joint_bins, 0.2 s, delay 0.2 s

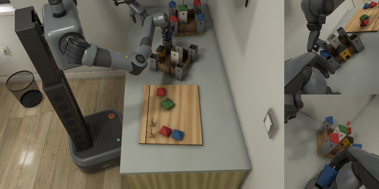R joints 57 21 -59 82 44 -59 26, 631 100 141, 0 2 -100, 74 67 1, 45, tips 17 16 124, 26 77 125, 6 77 125, -14 43 57. L joints 37 96 -50 132 86 -36 1, 488 231 192, 1 0 -100, -67 74 -1, 45, tips 17 -16 123, 26 -78 124, 6 -78 124, -15 -78 121. Torso joints 699. Base. Camera 155 -1202 1232, 13 63 -77, 95 -29 -8

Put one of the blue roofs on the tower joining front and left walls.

126 128 127 127 126 131 128 78 128 128 128 128 128 128 128 128 128 128 128 128 128 128 128 128 128 128 128 121 128 128 128 128 128 128 128 128 128 128 128 128 128 128 128 128
